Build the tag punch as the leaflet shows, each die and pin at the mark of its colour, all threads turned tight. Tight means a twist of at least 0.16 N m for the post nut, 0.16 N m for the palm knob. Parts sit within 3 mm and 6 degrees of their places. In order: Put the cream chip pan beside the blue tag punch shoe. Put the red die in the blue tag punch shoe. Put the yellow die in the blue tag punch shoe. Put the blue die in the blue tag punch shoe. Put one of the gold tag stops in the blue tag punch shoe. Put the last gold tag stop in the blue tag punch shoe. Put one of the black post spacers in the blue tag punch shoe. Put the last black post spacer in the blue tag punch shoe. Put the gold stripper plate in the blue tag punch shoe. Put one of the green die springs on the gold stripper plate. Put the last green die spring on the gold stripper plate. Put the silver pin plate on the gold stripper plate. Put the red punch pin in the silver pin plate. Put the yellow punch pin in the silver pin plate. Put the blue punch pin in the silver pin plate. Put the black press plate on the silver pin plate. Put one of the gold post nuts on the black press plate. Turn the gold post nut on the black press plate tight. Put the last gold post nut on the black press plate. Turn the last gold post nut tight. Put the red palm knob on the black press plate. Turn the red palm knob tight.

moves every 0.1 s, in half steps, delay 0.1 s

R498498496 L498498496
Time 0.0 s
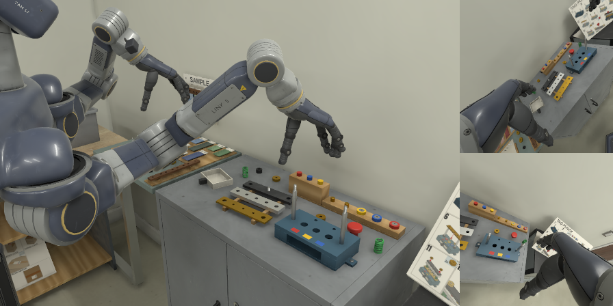C524 R539584432500600500592500540096t515488623i521606624m504606625r487607622l472604602e459579438 L455572495500600500408500460096t515512623i521394624m504394625r487393622l472396602e396565539

R498494496 L498492496
R498480496e502482499 L498478496e502482499
R498464496e502466499 L498466496e502468499
R498460496e502460499 L498462496e500462500
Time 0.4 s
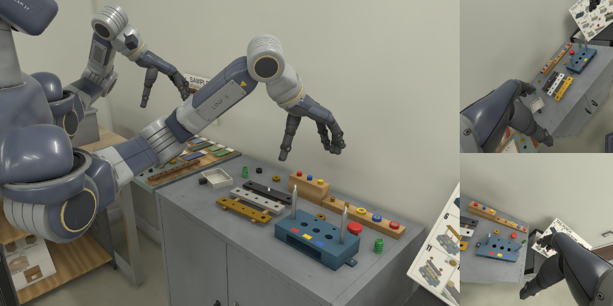C524 R539580432500600500592500540096t515488623i521606624m504606625r487607622l472604602e460577438 L455569496500600500408500460096t515512623i521394624m504394625r487393622l472396602e397563539

R498470496e500468500 L498468496e500468500
R498484496 L498482496
L500496496
hold
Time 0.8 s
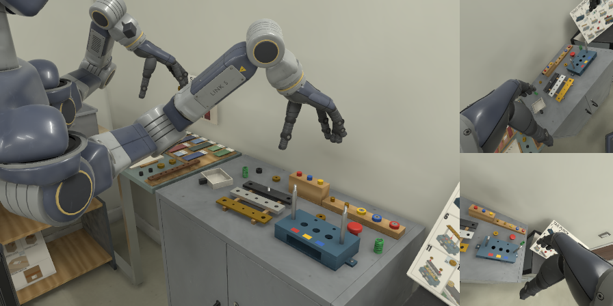C524 R539575432500600500592500540096t515488623i521606624m504606625r487607622l472604602e459571438 L454563495500600500408500460096t515512623i521394624m504394625r487393622l472396602e396557539

hold
hold
hold
B505504502
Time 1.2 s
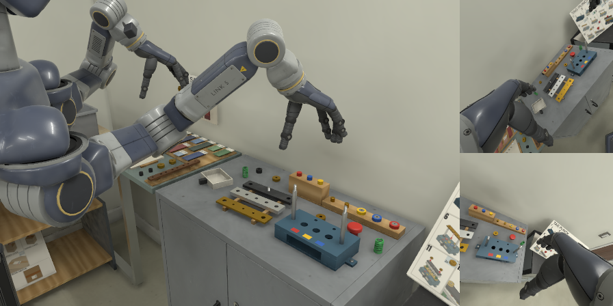C524 R539575432500600500592500540096t515488623i521606624m504606625r487607622l472604602e460571438 L455564495500600500408500460096t515512623i521394624m504394625r487393622l472396602e397557539

B515513505
B526523508
B535531511
B540536512
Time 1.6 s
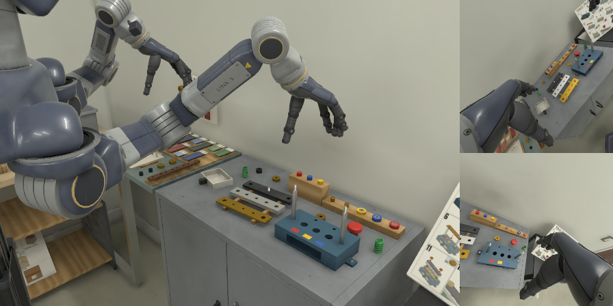C524 R542575443500600500591500542096t515488623i521606624m504606625r487607622l472604602e463571446 L457563504500600501409500458096t515512623i521394624m504394625r487393622l472396602e398557547

B540536512
R496498497 L495498498 B537533512
B529526510
B519517506
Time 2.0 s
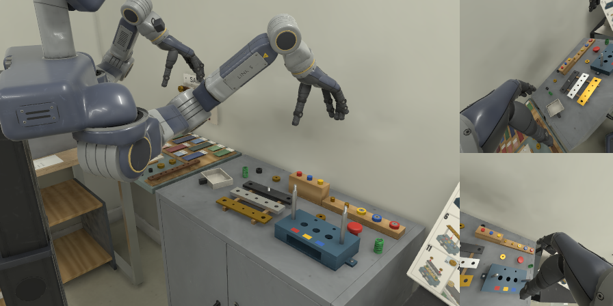C524 R552576473500600499589501545096t515488623i521606624m504606625r487607622l472604602e471571471 L464564532500600499411499455096t515512623i521394624m504394625r487393622l472396602e403557568

hold
hold
hold
hold
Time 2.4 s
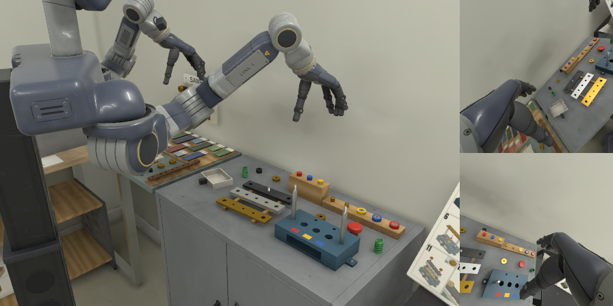C524 R552575476500600500589500546096t515488623i521606624m504606625r487607622l472604602e473571477 L464563533500600500411500454096t515512623i521394624m504394625r487393622l472396602e404556574

hold
hold
hold
hold
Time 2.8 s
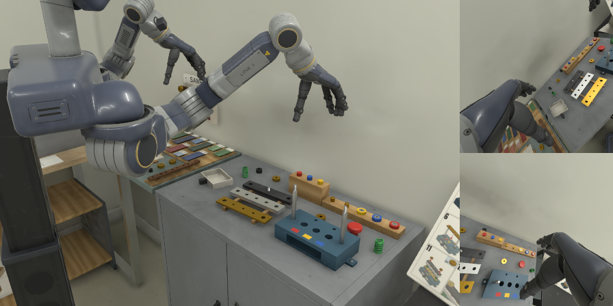C524 R552575477500600500589500546096t515488623i521606624m504606625r487607622l472604602e473571477 L464564534500600500411500454096t515512623i521394624m504394625r487393622l472396602e403557574

hold
hold
hold
Rr500499500 L500500500
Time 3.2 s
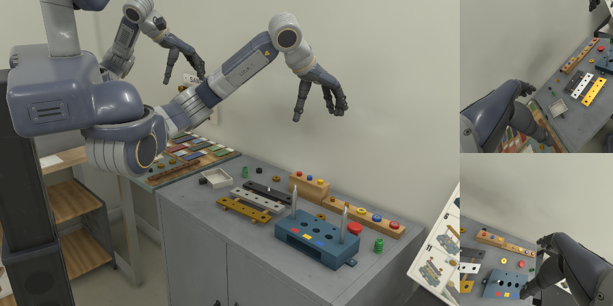C524 R552575476500600500589500546096t515488623i521606624m504606625r487607622l472604602e473571477 L464563534500600500411500454096t515512623i521394624m504394625r487393622l472396602e404557574

Ri501500500m501500500r500480501l501492504
Ri502500500m502500500r501448487l503463506
Rr502437457l507439486
Ri502500500r502456447l507445457
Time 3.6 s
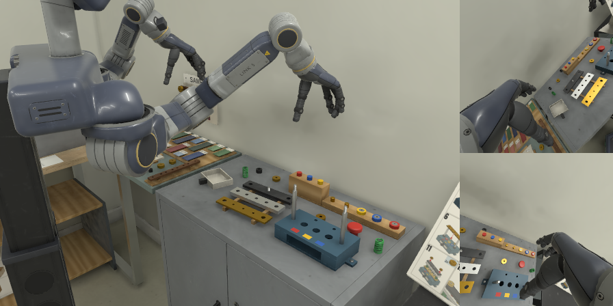C524 R552575477500600500589500546096t515488623i522605624m505606625r488569617l473581609e473571477 L464564534500600500411500454096t515512623i521394624m504394625r487393622l472396602e403557574

Rr502484459l505472452
Rr501498486l501496471
Rr500500498l500501491
R497500499t500504501i500493501m500496500r500501497l500500497 L494498501500498500500
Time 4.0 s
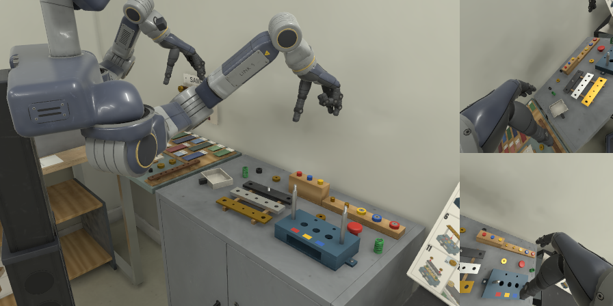C524 R552575476500600500589500546096t515488623i524605624m506606625r490539569l479539561e473571477 L464564534500600500411500454096t515512623i521394624m504394625r487393622l472396602e403557574

R485502510t500512501i500485501m500488500 L467498522500490500500e436494500
R469508523t500511501i500486501m500488500l500500499 L440500545500482500500e377486490
R451520540t500513500i500489500m500488500r500500499 L426498557500478500500e356486476
R440536550t500512500i500489500m500488500 L423498559500476500500e361488460
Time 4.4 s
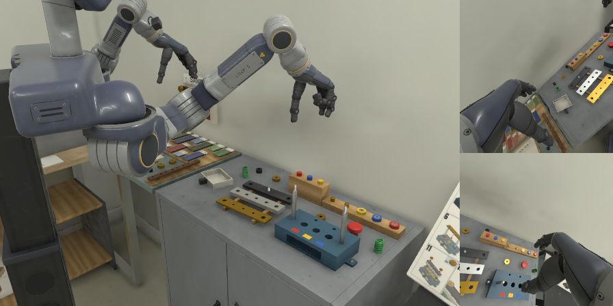C524 R550576479500600500589500546082t515498624i524592626m506596625r490541566l479539559e469572478 L458564540500600500415500448096t515512623i521394624m504394625r487393622l472396602e389555573

R439546555t500513500i500489500m500488500 L427498559500476500500e371492448
R441552556t500512500i500491500m501488500 L437500552500480500500e403508454
R441554556t500505500m501495500 L463498529500488500500
R440554557t500503500m500495500 L489498508
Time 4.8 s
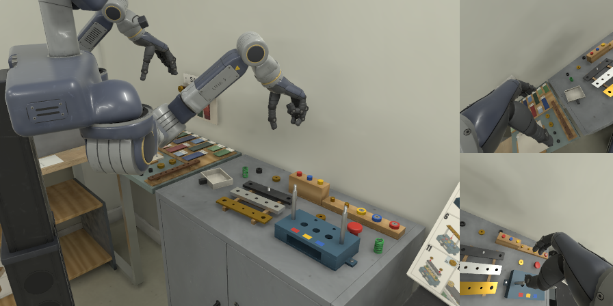C524 R534587494500600500589500546052t515513624i524579626m506581625r490540566l479539560e455582479 L440564554500600499426500433096t515512623i521394624m504394625r487393622l472396602e362554563

R440552557t500502500i500497500
R437552556t501516498i499491499m499491498r500500498l500501498
R434552555t500504500i500498500m500498500r500499500l500501500e442536481
R434552555t500499500i500502500m500501500r500500501l500500501e446532479
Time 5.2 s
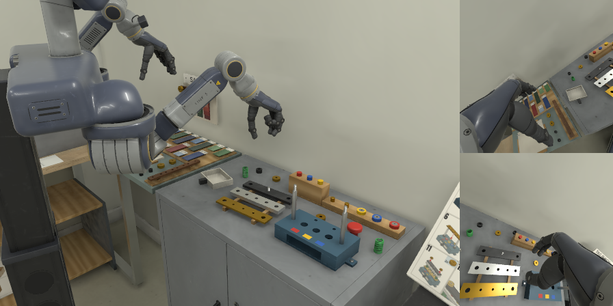C524 R520600507500600500589500546037t516522624i523573625m506574624r490540565l479539559e441594476 L440564555500600499426499433096t515512623i521394624m504394625r487393622l472396602e360555563

R437552556t499493501r500500501l500500501e457532478
R440552557e463528477
R440552557
R437552556
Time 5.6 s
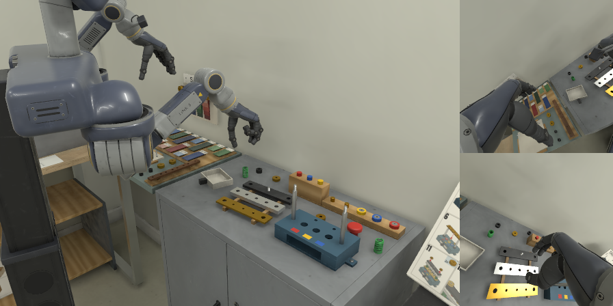C524 R506612520500600499589500546045t515517625i524577626m506577625r490540566l478539559e431601471 L440564555500600499426500432096t515512623i521394624m504394625r487393622l472396602e361555563

R437552556
R437550556
R437550556
R438552558e485502492
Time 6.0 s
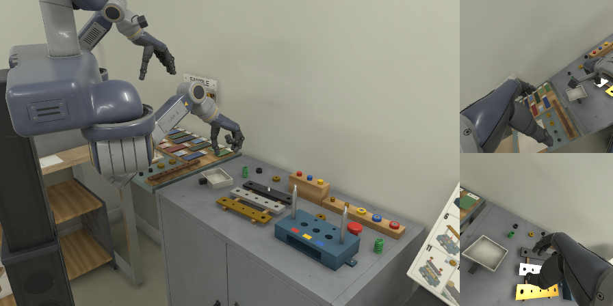C524 R492624534500600499589500546046t515517625i524577626m506577625r490540566l478540559e426605466 L440564555500600499426500433096t515512623i521394624m504394625r487393622l472396602e361555563

R437554556e487498498
R439552555e496498500
R447548546e501498502
R458542536e504496503
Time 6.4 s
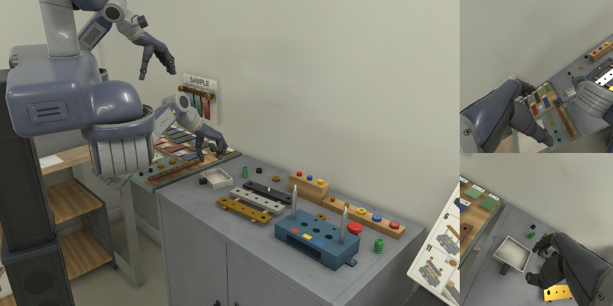C524 R479636547500600499589500546046t515517625i524577626m506577625r490540566l478540559e423606465 L440564555500600499426500432096t515512623i521394624m504394625r487393622l472396602e361555563

R472534524
R484524513
R493512504
hold
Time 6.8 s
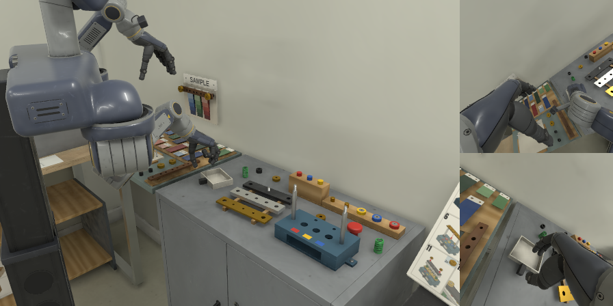C524 R473643552500600499589500546046t515517625i524577626m506577625r490540566l478540559e424605466 L440564555500600499426500433096t515512623i521394624m504394625r487393622l472396602e361555563

hold
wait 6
R499496494 L499498494
hold
L499498494
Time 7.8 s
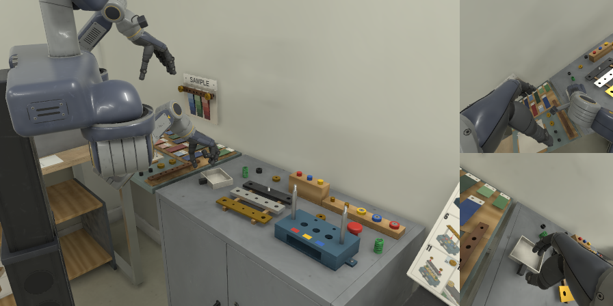C524 R473643552500600500589500546046t515517625i524577626m506577625r490540566l478540559e424605466 L440564555500600499426499432096t515512623i521394624m504394625r487393622l472396602e361555563

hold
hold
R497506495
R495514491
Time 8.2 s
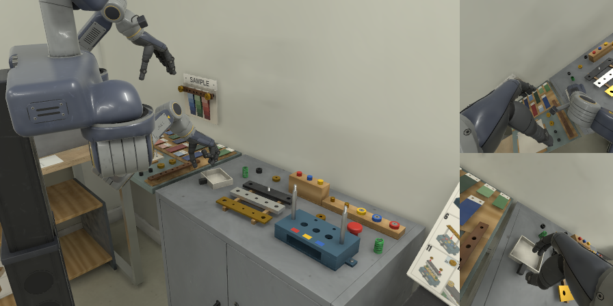C524 R473643552500600500589500546046t515517625i524577626m506577625r490540566l478540559e424605466 L440564554500600499426500433096t515512623i521394624m504394625r487393622l472396602e361555563

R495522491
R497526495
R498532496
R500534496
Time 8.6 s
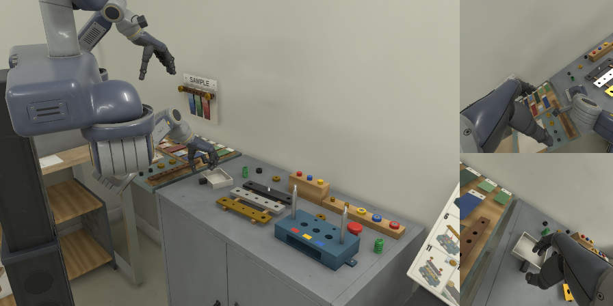C524 R472648551500600500589500546046t515517625i524577626m506577625r490540566l478540559e424608464 L440564554500600499426500433096t515512623i521394624m504394625r487393622l472396602e361555563

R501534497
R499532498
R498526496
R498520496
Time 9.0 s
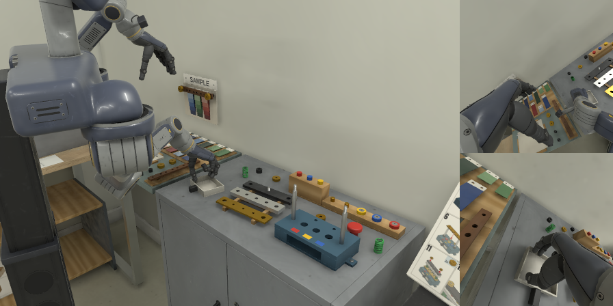C524 R473655551500600500589500546045t515517625i524577625m506577625r490540566l478540559e426610463 L440564554500600499426500433096t515512623i521394624m504394625r487393622l472396602e361555563

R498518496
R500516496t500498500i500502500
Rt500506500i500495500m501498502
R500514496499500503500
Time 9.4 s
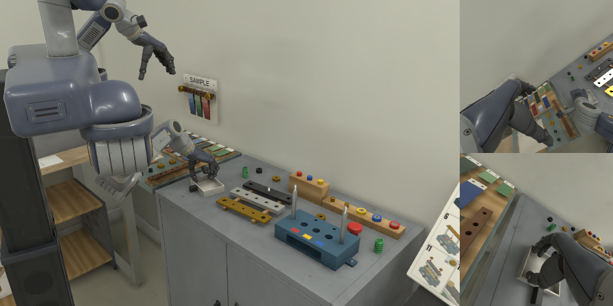C524 R472657551501600501589499546040t515519624i523575625m506573624r490540566l478540559e426611462 L440563554500600499426500432096t515512623i521394624m504394625r487393622l472396602e361555563

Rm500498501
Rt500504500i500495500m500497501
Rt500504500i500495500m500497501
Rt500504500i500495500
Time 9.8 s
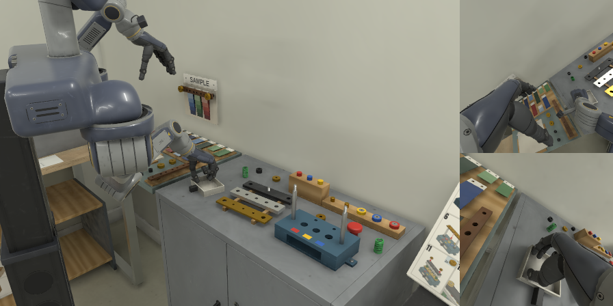C524 R473658551501600501589498546030t515525624i523570625m506569624r490540566l478540559e426612462 L440564554500600499426500433096t515512623i521394624m504394625r487393622l472396602e361555563

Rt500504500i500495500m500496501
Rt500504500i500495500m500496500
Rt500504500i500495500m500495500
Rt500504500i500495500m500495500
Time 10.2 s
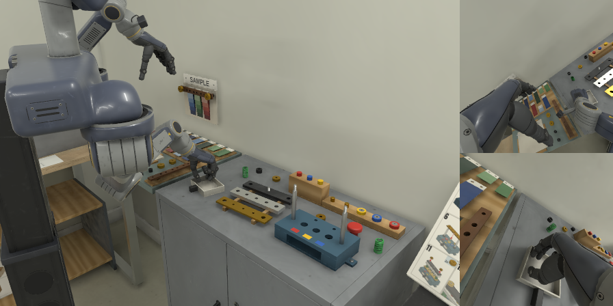C524 R473658551501600501589498546019t515530624i523563626m506565625r490540566l478540559e426611462 L440564554500600499426500433096t515512623i521394624m504394625r487393622l472396602e361555563

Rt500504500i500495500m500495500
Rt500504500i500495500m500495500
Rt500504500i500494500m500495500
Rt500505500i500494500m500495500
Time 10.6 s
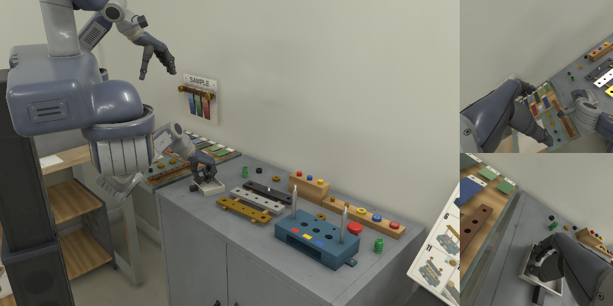C524 R473659551500600500589500546008t515535625i524557626m506559625r490540566l478540559e426612462 L440564554500600499426499433096t515512623i521394624m504394625r487393622l472396602e361555563

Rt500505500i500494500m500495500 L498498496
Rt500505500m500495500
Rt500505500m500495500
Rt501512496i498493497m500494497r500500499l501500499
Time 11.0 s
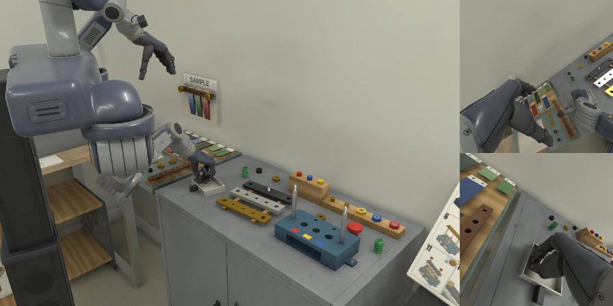C524 R472659551500600500589500546000t515540625i524551626m506553626r490540566l478540559e426612462 L440563554500600499426500433096t515512623i521394624m504394625r487393622l472396602e361555563

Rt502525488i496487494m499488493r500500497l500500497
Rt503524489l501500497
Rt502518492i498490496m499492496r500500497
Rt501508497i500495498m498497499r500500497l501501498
